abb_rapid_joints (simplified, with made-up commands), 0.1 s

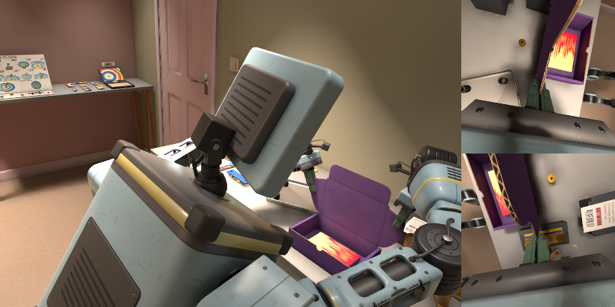R joints 133 23 -85 54 -79 97 -58, 662 -188 175, 0 18 -98, 100 1 1, 2. L joints 128 24 -85 61 -67 81 -52, 657 105 148, 1 -48 -88, -100 -2 0, 2. Torso joints 319. Base. Camera -198 -473 700, 58 71 -40, 78 -62 5
T_ROB_R: MoveAbsJ [133.0,23.2,-84.8,54.0,-79.0,97.2,-57.8], v10, fine, tool0;
T_ROB_R: g_MoveTo 1.9;
T_ROB_L: MoveAbsJ [128.2,24.4,-85.0,60.6,-66.7,80.7,-52.4], v10, fine, tool0;
T_ROB_L: g_MoveTo 1.9;
Set_torso [318.8];
Set_base [0.0,0.0,0.0];

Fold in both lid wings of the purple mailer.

T_ROB_R: MoveAbsJ [133.1,24.6,-84.9,57.5,-79.4,96.1,-52.0], v150, fine, tool0;
T_ROB_R: g_MoveTo 0.3;
T_ROB_L: MoveAbsJ [128.4,26.7,-85.5,65.7,-68.0,77.6,-46.4], v300, fine, tool0;
T_ROB_L: g_MoveTo 0.0;
Set_base [0.0,0.2,0.0];
